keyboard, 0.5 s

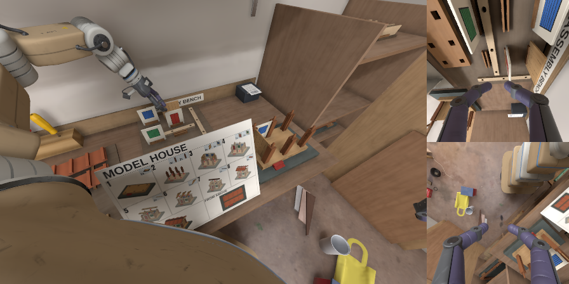R 383 262 47, 0 100 -1, -90 0 43, 34, tips 0 -25 146, 0 26 147. L -222 387 531, 43 89 14, -35 2 94, 21, tips 0 19 146, 0 -18 146. Base. Head 25 50. Camera 550, 0 77 64, 100 0 0

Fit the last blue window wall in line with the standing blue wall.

L> a102 f14 w46 i2 q4 l3
